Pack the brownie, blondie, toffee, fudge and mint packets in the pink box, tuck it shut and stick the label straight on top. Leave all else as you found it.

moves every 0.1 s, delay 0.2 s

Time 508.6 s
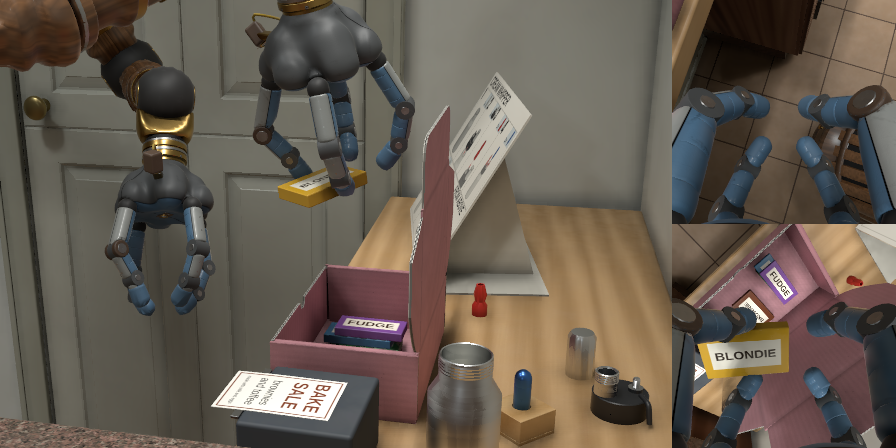C517 R502562499523596515597479489073t500451679i542500678m500544677r451502679e409521424 L444611520504582442433459438045t500532678i532500679m500468679r468500679e409557659

R494514498497484494500e489503492
R494514498497483494500e491501492
R495513498497483495500
R495513498497483495500
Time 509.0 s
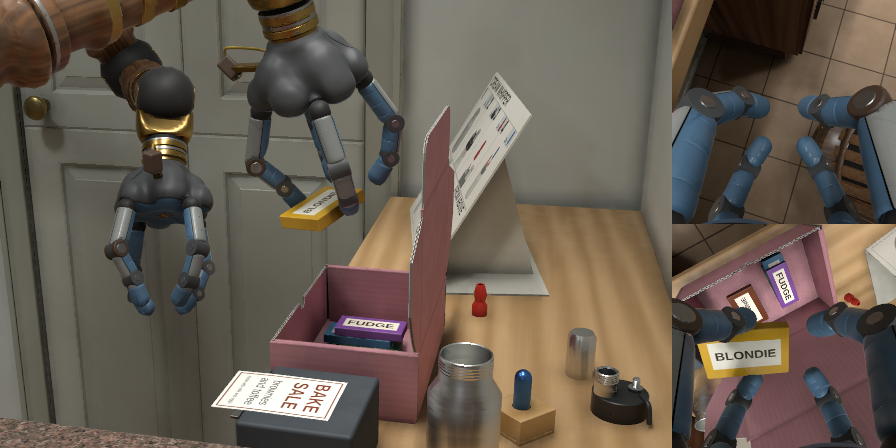C517 R500568499527595517595471511073t500451679i542500678m500544677r451502679e404523420 L444611520504582443433459438045t500532678i532500679m500468679r468500679e409557659

R496512498496482495500
R497512498496482496500
R497512497496483497500
R497511498497483497500e499494495
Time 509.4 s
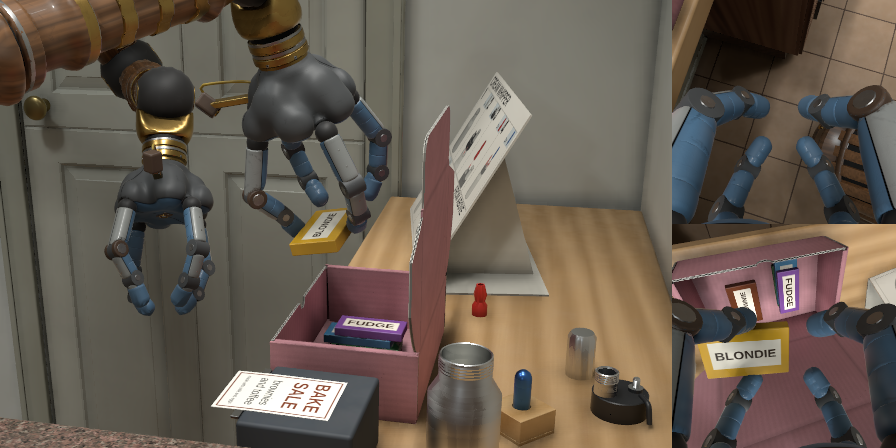C517 R498575498529594520584465541073t500451679i542500678m500544677r451502679e400524417 L444611520504582443433459438045t500532678i532500679m500468679r468500679e409557659

R497511498496482498500
R498510497496482498500
R499509498496483498500
R499508497496483499500
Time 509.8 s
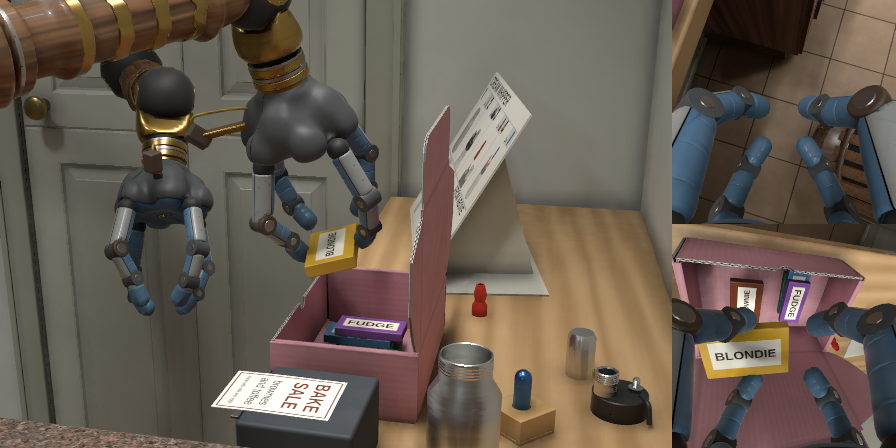C517 R498580497527594522571465562073t500451679i542500678m500544677r451502679e399522415 L444611520504582443433459438045t500532678i532500679m500468679r468500679e409557659

R499508498496482499500
R500507498496482499500
R500506497496482500500
R500506498496482500500e511488502
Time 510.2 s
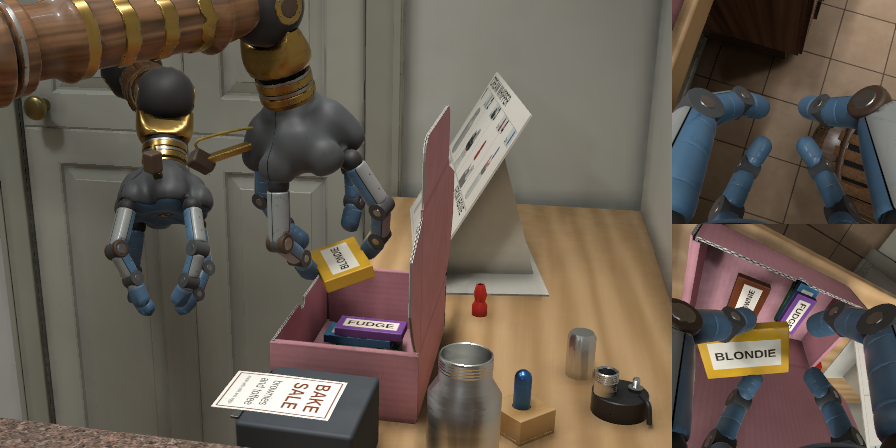C517 R498584496523595523547469582073t500451679i542500678m500544677r451502679e400520414 L444611520504582443433459438045t500532678i532500679m500468679r468500679e409557659

R501506498496483500500
R501505498496483501500
R501505498496482502500
R502504498495482502500
